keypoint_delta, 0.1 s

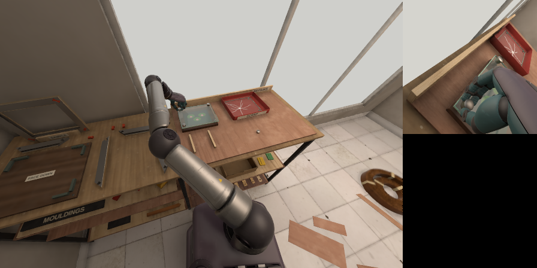R -137 541 653, -1 100 -1, 85 1 52, 10, tips 15 36 123, 24 60 125, 5 61 125, -10 43 56, -22 42 51. Base. Camera 608, 0 77 64, 100 0 0

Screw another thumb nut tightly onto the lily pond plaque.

R499499499510500509498499491t501505498i500497499m500496498r500500500l501499501 B500500500
